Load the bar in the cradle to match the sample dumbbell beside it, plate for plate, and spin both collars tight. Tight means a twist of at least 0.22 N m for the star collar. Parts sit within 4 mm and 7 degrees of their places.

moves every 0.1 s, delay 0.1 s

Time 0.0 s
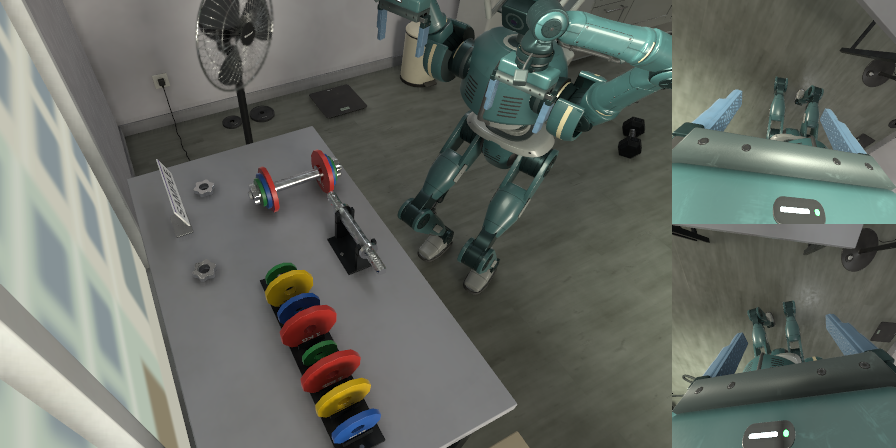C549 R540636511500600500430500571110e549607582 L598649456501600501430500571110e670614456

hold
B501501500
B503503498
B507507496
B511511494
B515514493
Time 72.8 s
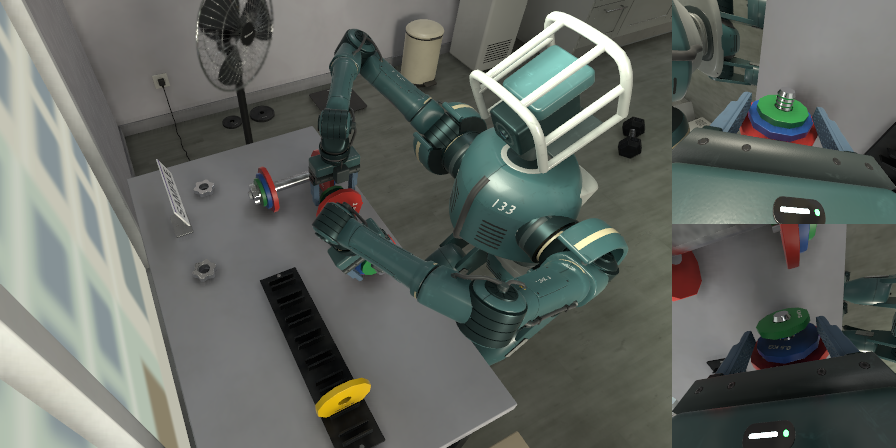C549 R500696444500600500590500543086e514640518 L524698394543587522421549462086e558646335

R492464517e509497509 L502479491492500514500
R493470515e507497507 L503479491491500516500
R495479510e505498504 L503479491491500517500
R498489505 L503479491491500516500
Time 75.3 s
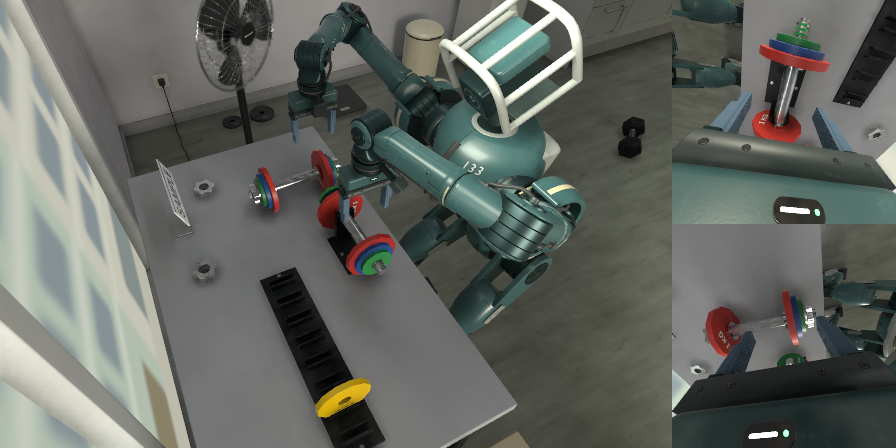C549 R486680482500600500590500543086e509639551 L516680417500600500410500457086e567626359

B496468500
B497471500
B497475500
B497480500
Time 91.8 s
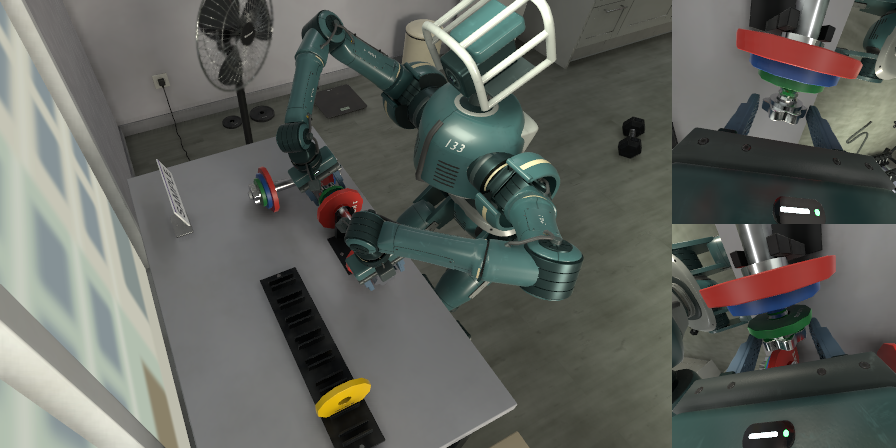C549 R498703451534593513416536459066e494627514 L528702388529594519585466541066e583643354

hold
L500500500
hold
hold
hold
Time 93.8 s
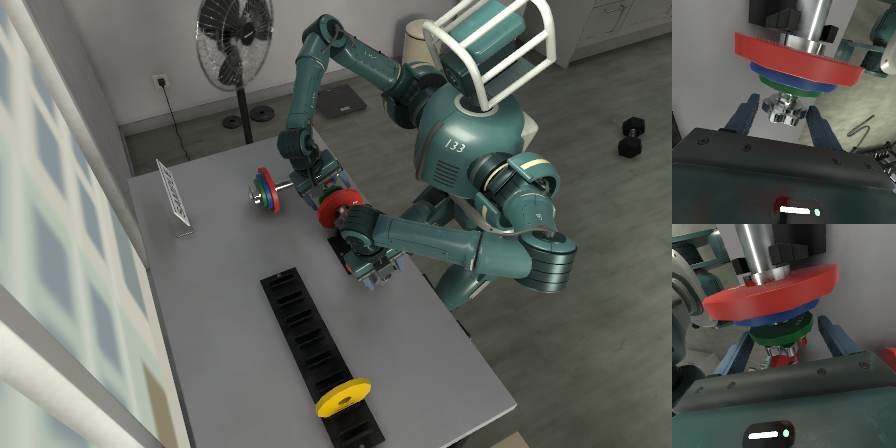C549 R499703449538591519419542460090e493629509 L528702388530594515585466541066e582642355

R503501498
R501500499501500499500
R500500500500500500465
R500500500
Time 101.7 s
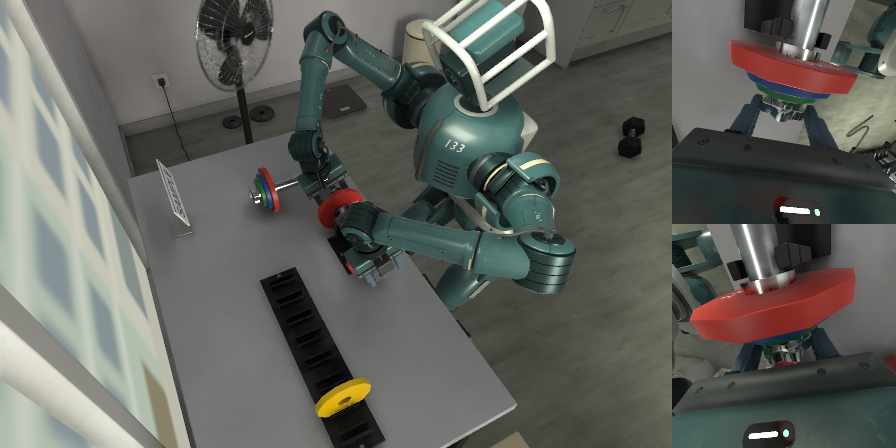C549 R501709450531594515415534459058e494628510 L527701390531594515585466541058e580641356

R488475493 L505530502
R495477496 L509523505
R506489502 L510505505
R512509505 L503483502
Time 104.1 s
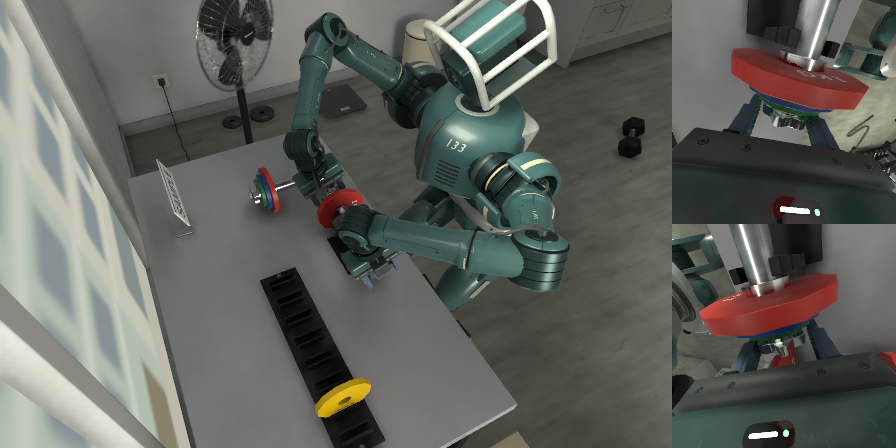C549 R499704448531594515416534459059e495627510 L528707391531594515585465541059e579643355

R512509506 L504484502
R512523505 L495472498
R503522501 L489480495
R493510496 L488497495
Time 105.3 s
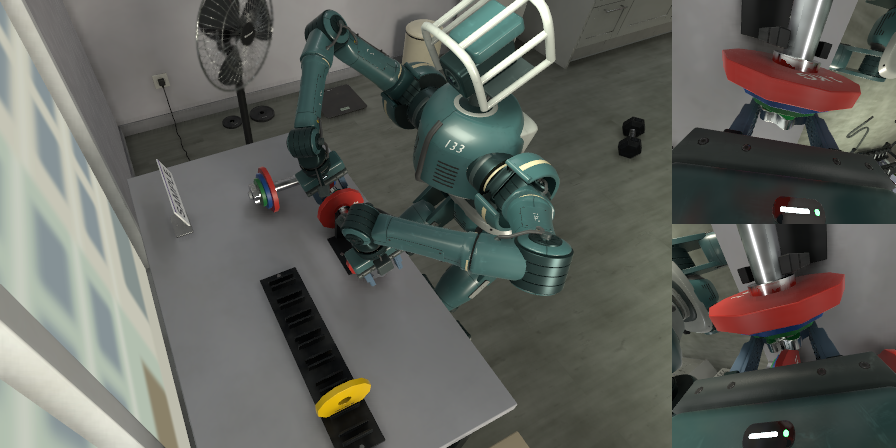C549 R501706449530594515415534459058e496626511 L528704392531594516585466541059e581642355

R487494494 L495517498
R489481495 L504528502
R496479498 L510520505
R505490502 L510504505
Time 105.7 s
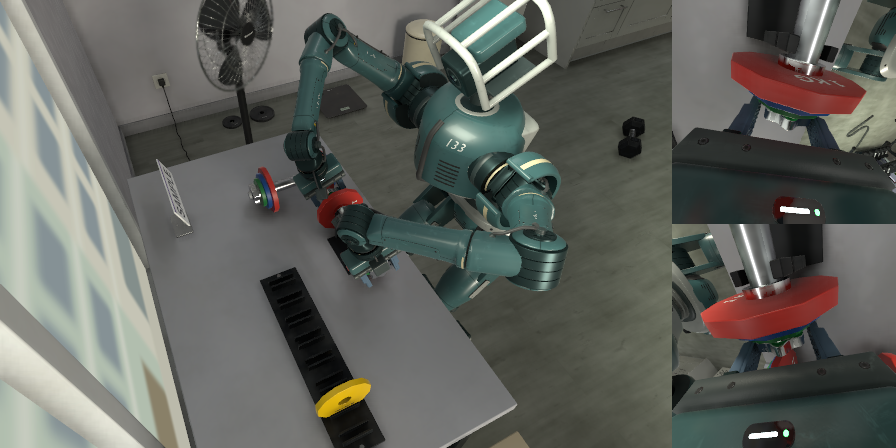C549 R499704447531594515416534459059e495627509 L527707392531594515585466541059e579643356

R511509505 L506489502
R511522505 L497478498
R503522501 L490481495
R493511496 L488496495
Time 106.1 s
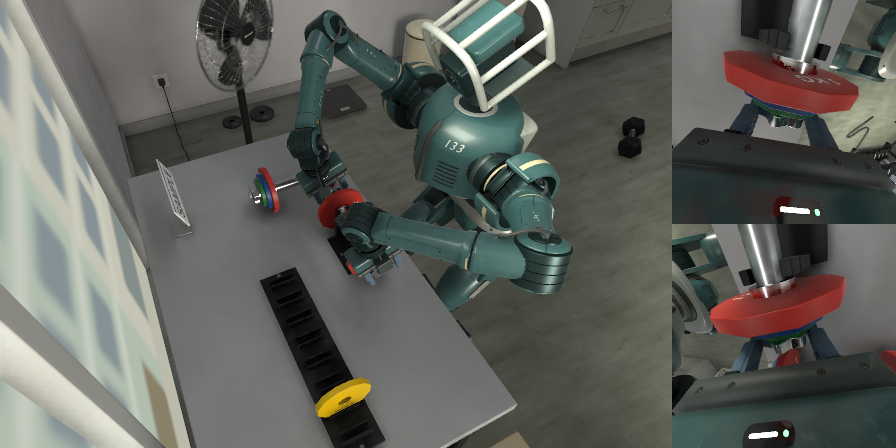C549 R501706448530594515415534459059e495626510 L528704392530594515585466541059e580642355

R487494494 L495517498
R489481495 L504528502
R496480498 L510521505
R505490502 L510504505
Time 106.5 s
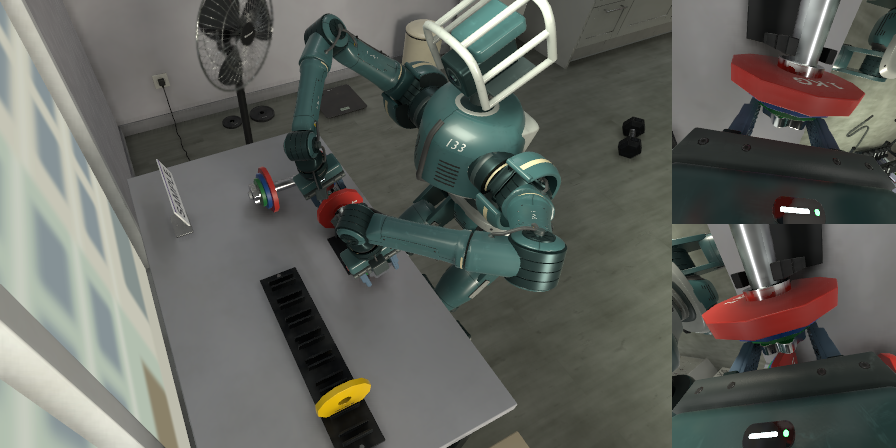C549 R499704447531594515416535459059e495627509 L527707392531594515585465541059e578643356

R512509505 L506489502e505492502
R512522505 L498477498e500488506
R509519505 L497478498
hold
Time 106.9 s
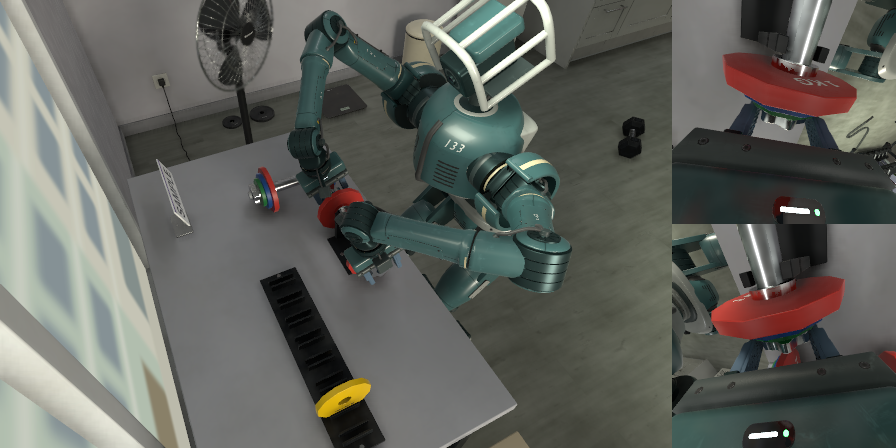C549 R502706448530594515415534459058e495626510 L528703393530594515585466541059e580641356

hold
hold
R496505499 L496502498
R490505496 L491506496
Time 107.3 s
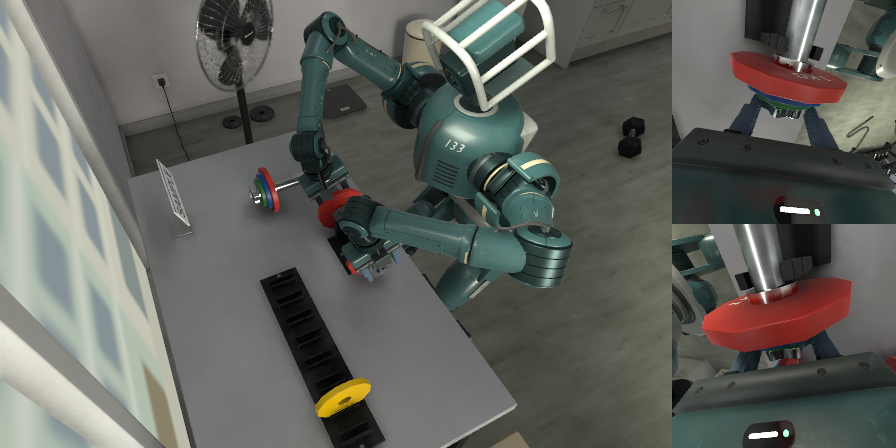C549 R502707448531594514415534459059e495627510 L527701393530594515585466541059e580640356

R487494494 L495518498
R489481495 L504527502
R496480498 L510521504
R505490503e507491504 L511505505
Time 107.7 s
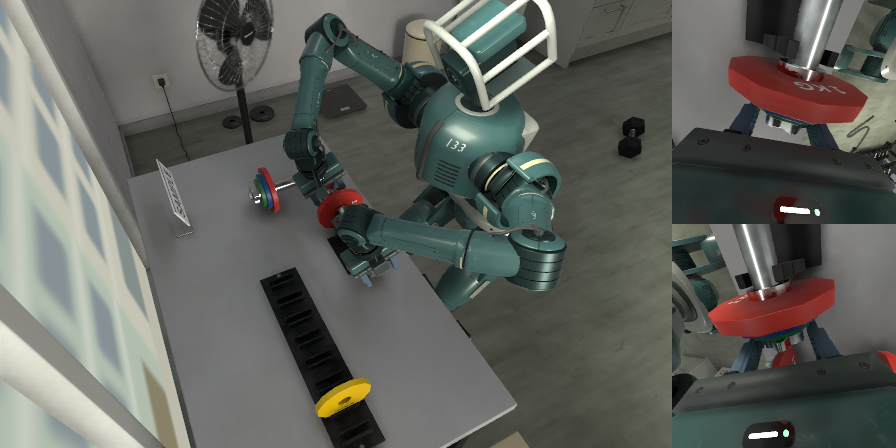C549 R499703446531594515416534459059e495627509 L527708393531594515585466541059e578642356

R512509506e503496503 L506488502
R511522504e498503499 L499479498
R502522501e495507494 L495489499
R492510496 L497507501
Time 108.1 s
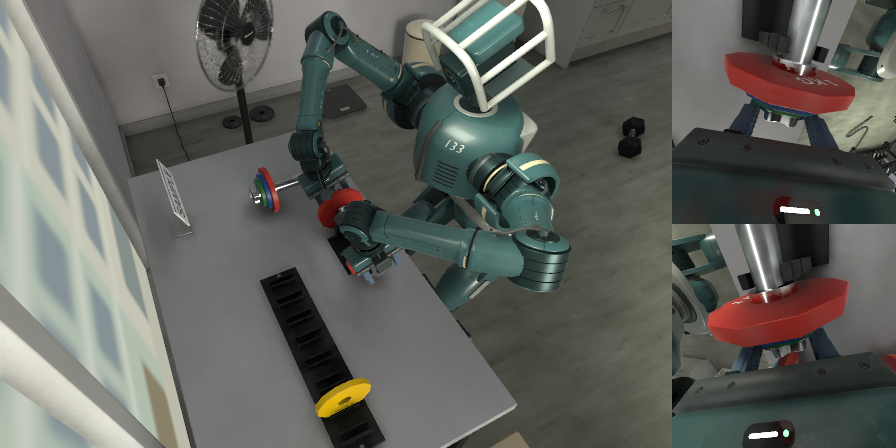C549 R502707448531594515415534459058e496627509 L527703393531594515584466541059e580641356

R487493494 L500512501
R489481495 L500507500
R495479498 L500501500
R505490503
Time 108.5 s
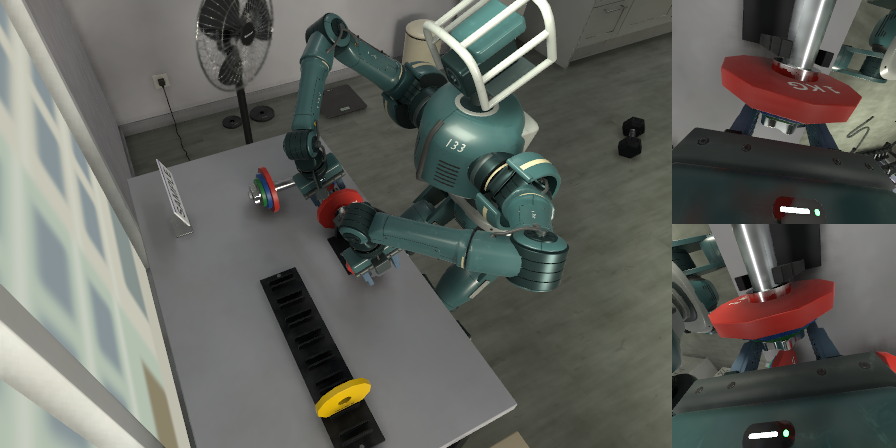C549 R499703446531594515416534459059e496627508 L528706393531594515585466541058e579642356

R511509505
R511522505
R503522501
R493511497
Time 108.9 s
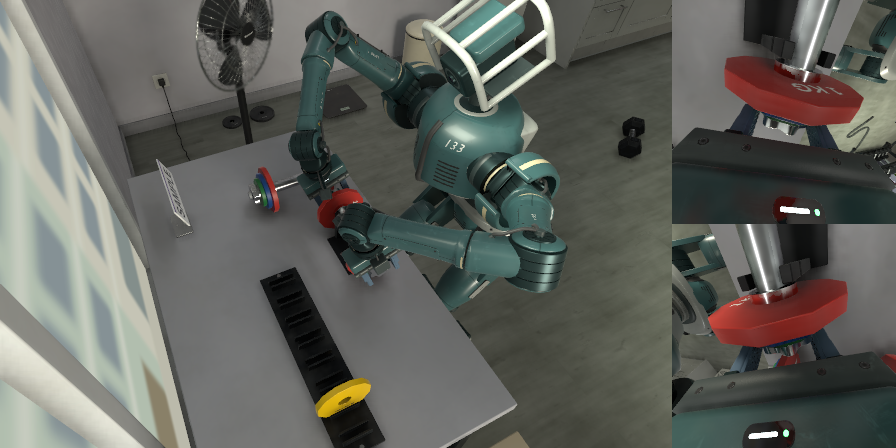C549 R502707448530594515415534459058e496626509 L527706393531594515585466541058e579642356

R488495495
R489482496
R495479498
R504487502
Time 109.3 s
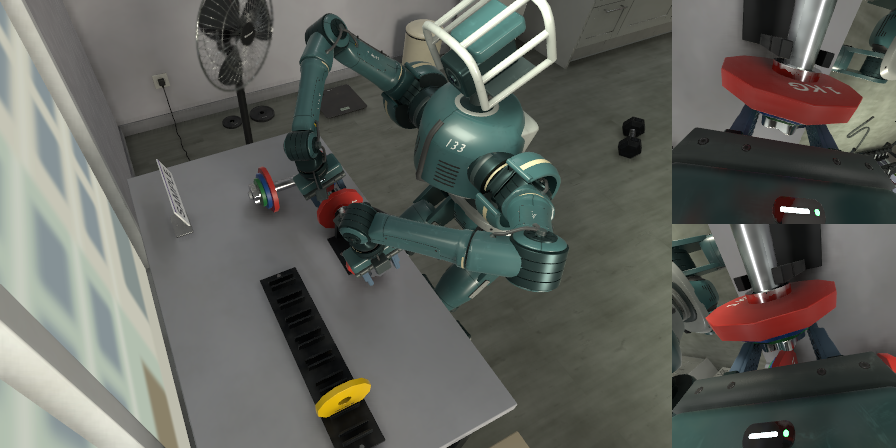C549 R499703446531594515416534459059e495627508 L528706393531594515585466541058e579642356

R511507506
R511522505
R506517502
R499505497
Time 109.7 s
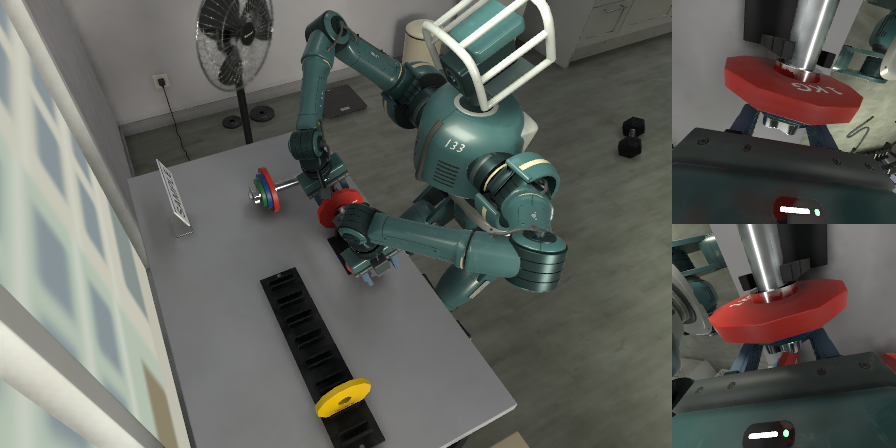C549 R502706447530594514415534459059e496626509 L527706393531594515585466541058e579642356

R496498496 L500500500
hold
hold
R500500500500500500478 L500500500500500500478
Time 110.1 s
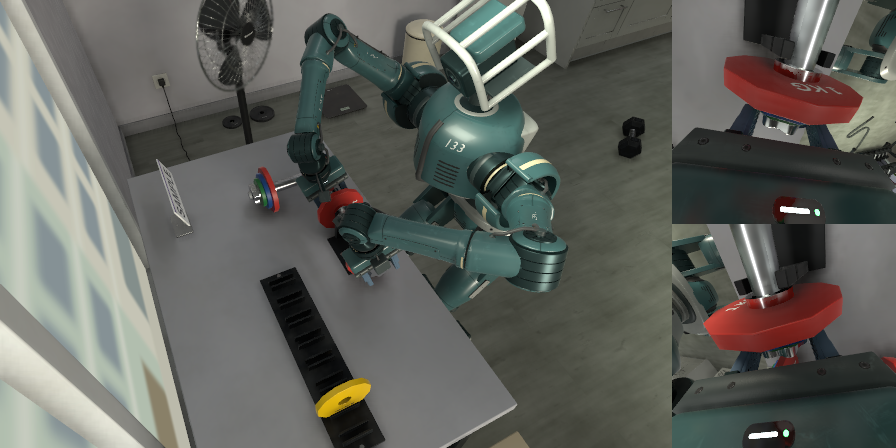C549 R501706446531594515416534459058e496627508 L528706393531594515585466541058e579642356

hold
hold
hold
R498501500500500499500 L500500500500500501500
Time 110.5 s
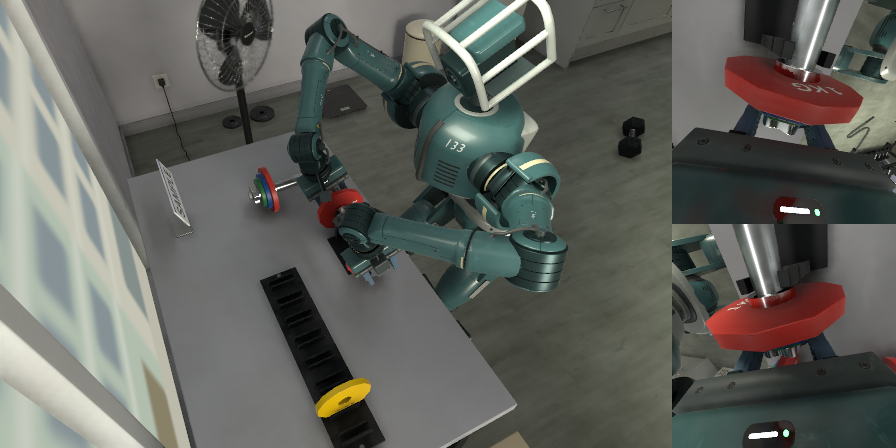C549 R502706447531594515416535459053e496627508 L527706393530594515585466541053e579642356

R499500500503500494500 L499500500497500506500
R500500501506500489500 L497501499494500512500
R500499501507500487500 L496501498493500514500
R501499501506500487500 L496500498493500514500
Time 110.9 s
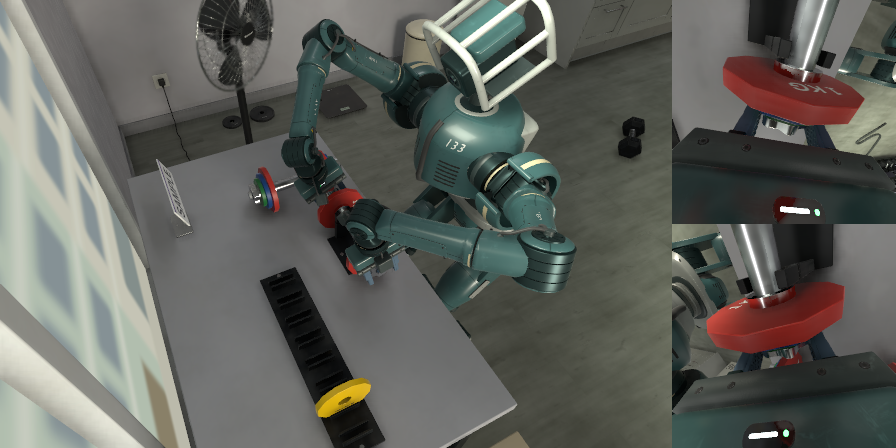C549 R502706447540590520419544461053e494630506 L527707393522597511587476542054e581642355

R500499501504500491500 L497499499495499510500
R500500500502500495500
hold
L499499500499500501500
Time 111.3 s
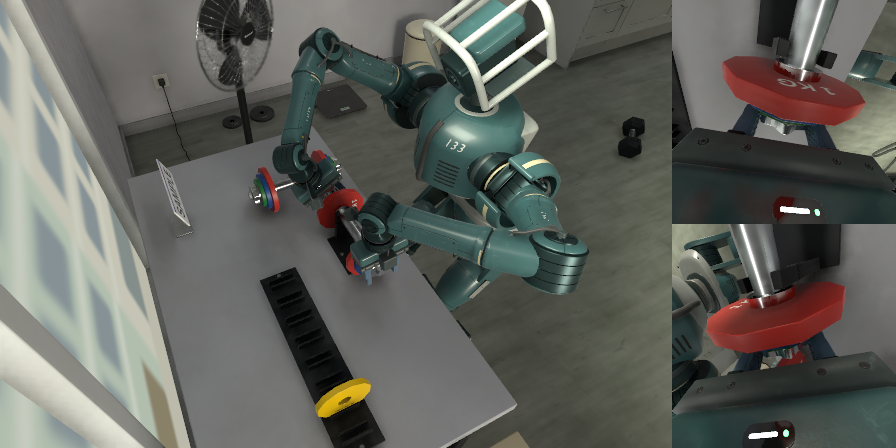C549 R502706447547585523424553463053e492634504 L526707393512599506589487543054e585641354

R500500500500500500500
hold
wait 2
R500500500500500499515 L500499500500500500514
hold
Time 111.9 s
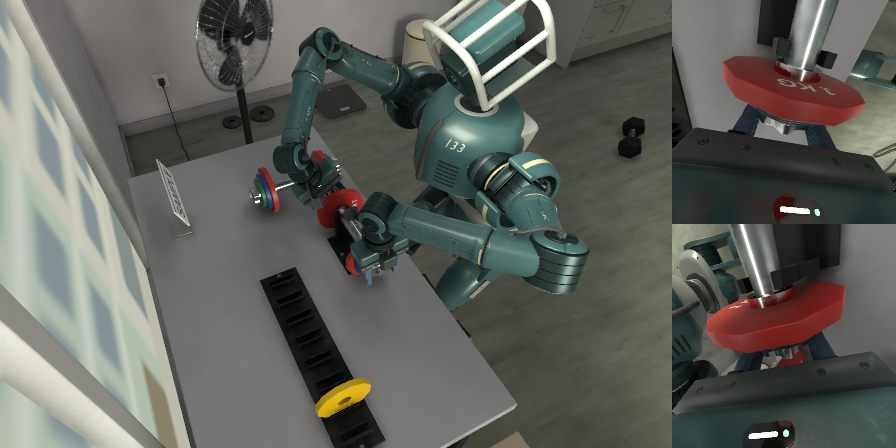C549 R502706447547585523423552463053e492634504 L526707393511599506589487543054e586641354

hold
hold
R500500500
R496494499501500499500 L500493498
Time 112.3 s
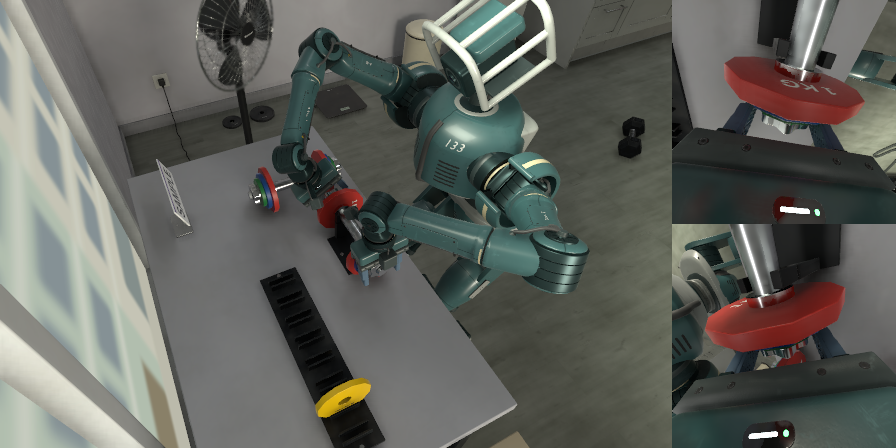C549 R502706447548585523424553463068e492634504 L526706393511599506589487543068e586641354

R491485498502500498500 L500484497
R488477499501500499500 L501474495
R489473501499500501522 L504467495500500501522
R492472504497500506500 L508459494499500503500
